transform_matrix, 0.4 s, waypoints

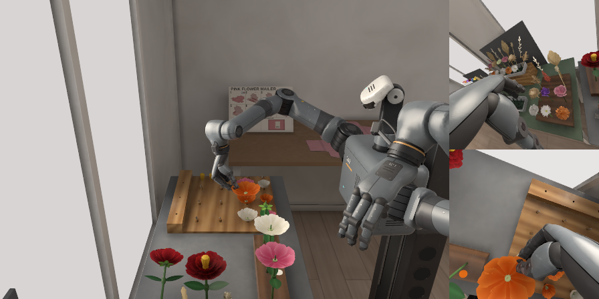R 522 -134 199, -67 31 -68, 63 -25 -74, 0, tips 17 39 124, 24 53 125, 6 53 125, -13 41 60. L 300 478 472, 0 0 -100, -82 -58 -1, 96, tips 17 13 122, 29 -106 123, 6 -107 125, -18 -107 121. Base. Camera 594 1067 910, -3 -91 -42, -100 4 -1
right matrix: 0.402 0.627 -0.667 0.522 0.915 -0.253 0.314 -0.134 0.028 -0.737 -0.676 0.199; gripper: 0.000; thumb: 0.017 0.039 0.124; index: 0.024 0.053 0.125; middle: 0.006 0.053 0.125; ring: -0.013 0.041 0.060
left matrix: 0.576 -0.818 0.004 0.300 -0.818 -0.576 0.004 0.478 -0.001 -0.006 -1.000 0.472; gripper: 0.096; thumb: 0.017 0.013 0.122; index: 0.029 -0.106 0.123; middle: 0.006 -0.107 0.125; ring: -0.018 -0.107 0.121
base: 0.000 0.000 0.000

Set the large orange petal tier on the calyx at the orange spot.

right matrix: 0.390 0.620 -0.681 0.438 0.920 -0.226 0.320 -0.069 0.045 -0.751 -0.658 0.279; thumb: 0.018 0.045 0.122; index: 0.024 0.049 0.124; middle: 0.006 0.050 0.124
left matrix: 0.576 -0.818 0.005 0.299 -0.818 -0.576 0.004 0.478 0.000 -0.006 -1.000 0.472
